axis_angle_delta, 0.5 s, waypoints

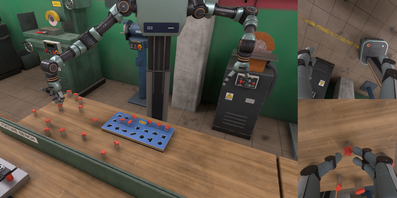R 414 -644 74, 0 0 -100, -53 -85 0, 22, tips 0 -20 146, 12 19 147, -12 19 147. L 368 465 190, 0 0 -100, 0 -100 0, 126, tips 0 75 145, 12 -74 147, -12 -74 147. Base. Camera 1420 -60 730, -85 -1 -53, -2 100 0

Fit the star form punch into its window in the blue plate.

right position: 0.0 0.0 -3.4; rotation: -0.26 0.95 -0.17 0.5; gripper: 1.0; thumb: 0.0 0.7 0.0; index: 0.0 -0.8 0.0; middle: 0.0 -0.6 0.0
left position: 0.0 0.0 0.0
base: 0.0 0.0 0.0
